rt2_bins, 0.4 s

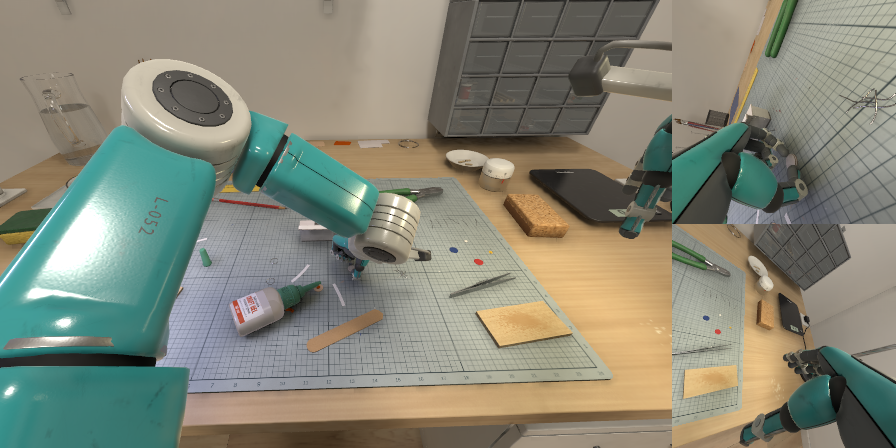R 429 19 208, 0 0 -100, 100 0 0, 63, tips 10 -8 81, 14 69 82, 3 70 83, -8 70 80, -19 69 68. L 384 261 3, -13 12 -98, -58 -82 -3, 5, tips 11 -19 72, 12 -40 73, 4 -28 49, -6 -27 43, -14 -26 39. Camera 138 61 326, 58 55 -59, 69 -73 0

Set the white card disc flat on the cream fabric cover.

0 128 128 128 128 128 128 0 128 128 128 128 128 128 128 128 128 128 128 128 128 128 128 128 128 129 128 128 128 255 129 125 126 129 131 126 128 128 126 128 128 127 129 128 127
